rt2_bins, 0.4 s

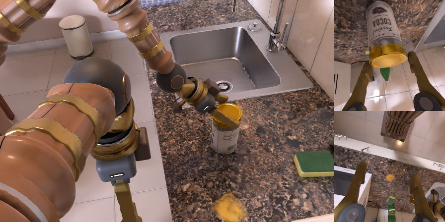R 363 -33 303, 0 0 -100, 0 100 0, 100. L 626 240 149, 71 1 -71, -1 100 1, 83. Camera 418 -280 710, 6 70 -71, 99 -15 -7

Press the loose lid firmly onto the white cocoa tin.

0 128 128 128 128 128 128 0 131 128 125 128 145 128 67
